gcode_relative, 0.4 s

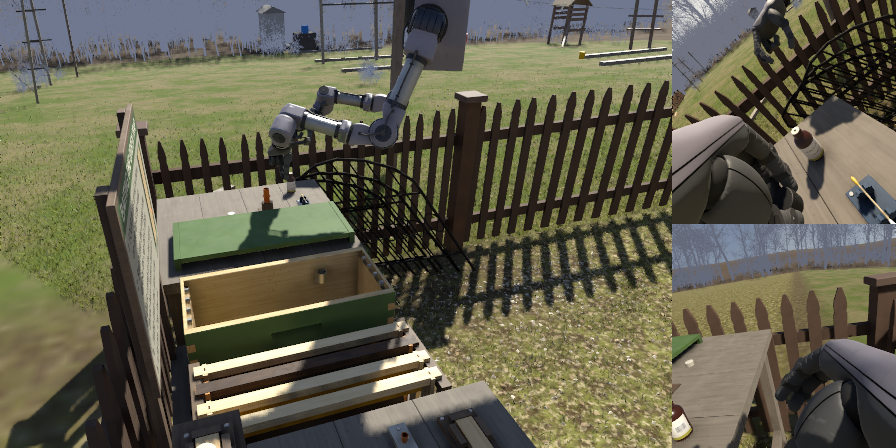R 538 -42 127, -13 70 -70, 96 26 8, 48, tips 15 15 124, 23 79 125, 5 78 125, -11 40 66, -27 37 60. L 493 308 123, 0 0 -100, -42 91 0, 14, tips 15 -31 124, 22 -60 125, 5 -61 124, -12 -43 56, -28 -40 51. Base. Camera -16 1865 783, 18 -87 -47, -98 -20 -1

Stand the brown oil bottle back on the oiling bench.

T1 G91 G1 X0.0 Y0.0 Z0.0 A0.0 B0.0 C0.0 S48.0
T2 G91 G1 X0.1 Y-1.2 Z-64.8 A0.6 B0.9 C-0.5 S0.0
